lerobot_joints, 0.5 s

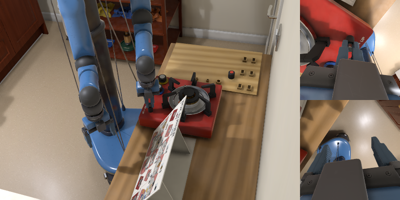R joints 40 11 103 0 -111 -20, 402 -487 146, 4 -3 -100, -34 -94 2, 94. L joints -50 34 62 0 -95 0, 435 -210 113, 0 0 -100, -77 -64 0, 13. Torso joints 838. Base. Camera 1166 -1031 1259, -46 52 -71, 80 60 -8
{"right_j1.pos": 40.0, "right_j2.pos": 10.9, "right_j3.pos": 103.3, "right_j4.pos": -0.1, "right_j5.pos": -111.2, "right_j6.pos": -20.3, "right_grip.pos": 100, "left_j1.pos": -50.2, "left_j2.pos": 34.1, "left_j3.pos": 61.5, "left_j4.pos": -0.1, "left_j5.pos": -95.5, "left_j6.pos": -0.1, "left_grip.pos": 13, "t1.pos": 837.7, "forward.pos": 0.0, "left.pos": 0.0, "turn_left.pos": 0.0}

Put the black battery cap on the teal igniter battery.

{"right_j1.pos": 40.0, "right_j2.pos": 10.8, "right_j3.pos": 103.5, "right_j4.pos": -0.1, "right_j5.pos": -111.3, "right_j6.pos": -20.3, "right_grip.pos": 100, "left_j1.pos": -50.1, "left_j2.pos": 33.8, "left_j3.pos": 63.5, "left_j4.pos": 0.0, "left_j5.pos": -97.2, "left_j6.pos": 0.3, "left_grip.pos": 25, "t1.pos": 837.5, "forward.pos": 0.1, "left.pos": -0.1, "turn_left.pos": 0.0}
